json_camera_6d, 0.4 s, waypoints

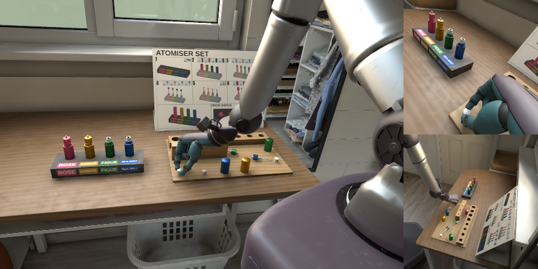R -57 94 766, -37 89 26, -65 -45 61, 1, tips 15 36 125, 16 60 126, 7 45 63, -10 43 56, -22 42 51. Camera 479, 7 -88 -47
{"arm": {"position": [-0.057, 0.094, 0.766], "rotation": [-0.660, -0.057, -0.749, -0.653, -0.451, 0.609], "gripper": 0.001, "thumb": [0.015, 0.036, 0.125], "index": [0.016, 0.060, 0.126], "middle": [0.007, 0.045, 0.063], "ring": [-0.010, 0.043, 0.056], "little": [-0.022, 0.042, 0.051]}}

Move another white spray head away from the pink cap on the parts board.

{"arm": {"position": [-0.057, 0.095, 0.767], "rotation": [-0.659, -0.055, -0.750, -0.654, -0.451, 0.608], "gripper": 0.000, "thumb": [0.016, 0.046, 0.122], "index": [0.017, 0.051, 0.123], "middle": [0.007, 0.044, 0.064], "ring": [-0.011, 0.043, 0.056], "little": [-0.021, 0.041, 0.052]}}
